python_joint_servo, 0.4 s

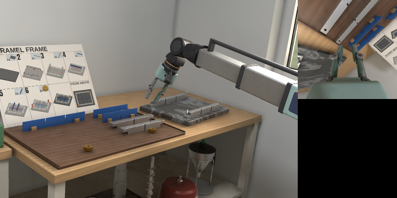R joints 3 98 149 172 13 -77 38, 907 6 114, 37 20 -91, 59 71 40, 27. Torso joints 578. Base. Camera -152 1133 521, 67 -70 -26, -70 -71 9
arm.servo_j([0.051, 1.715, 0.149, 0.172, 0.227, -1.339, 0.664])
arm.gripper.move(0.027)
torso.move(0.578)
base.move(0.000, 0.000, 0.000)

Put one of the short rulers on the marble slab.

arm.servo_j([0.041, 1.687, 0.162, 0.185, 0.511, -1.628, 1.404])
